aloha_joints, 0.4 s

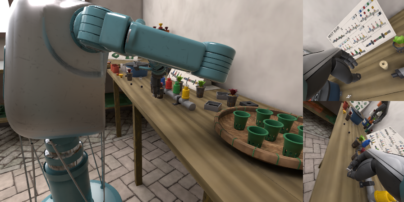R joints 84 45 -88 134 -135 65 -131, 422 -69 814, 0 0 -100, 70 71 1, 4, tips 15 36 125, 24 54 125, 6 57 125. L joints 111 47 -93 96 66 -68 54, 639 233 934, 0 0 -100, -100 0 0, 26, tips 15 -27 124, 24 -67 125, 7 -67 125. Torso joints 193. Base. Camera -82 -720 1078, 56 76 -34, 81 -59 1
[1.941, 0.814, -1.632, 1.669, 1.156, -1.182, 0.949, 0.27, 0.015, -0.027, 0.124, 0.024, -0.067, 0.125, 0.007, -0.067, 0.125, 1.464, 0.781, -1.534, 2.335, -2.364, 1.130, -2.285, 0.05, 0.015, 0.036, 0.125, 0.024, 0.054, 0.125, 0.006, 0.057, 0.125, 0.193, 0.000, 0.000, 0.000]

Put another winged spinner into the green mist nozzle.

[1.940, 0.814, -1.632, 1.669, 1.156, -1.182, 0.949, 0.27, 0.015, -0.026, 0.124, 0.024, -0.067, 0.125, 0.007, -0.067, 0.125, 1.551, 0.714, -1.434, 2.333, -2.309, 1.371, -2.035, 0.00, 0.016, 0.044, 0.122, 0.023, 0.049, 0.123, 0.006, 0.053, 0.123, 0.193, 0.000, 0.000, 0.000]
